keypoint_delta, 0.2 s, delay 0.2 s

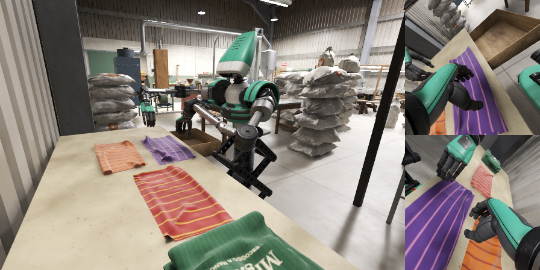R -311 294 1186, 1 100 -2, 47 -2 -88, 36, tips 15 21 125, 21 72 126, 4 73 125, -12 73 121, -28 75 109. L -92 337 1119, -1 100 3, 48 3 -87, 70, tips 15 -4 125, 21 -89 126, 4 -89 125, -13 -89 121, -27 -89 109. Base. Camera 1268, 0 29 96, 100 -1 0

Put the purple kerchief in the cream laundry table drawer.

R502499501499500500499500500t500500500l500500500 L502499501501501496496500504t500499500i500500500m500500500r500499500l499497499 B510501499
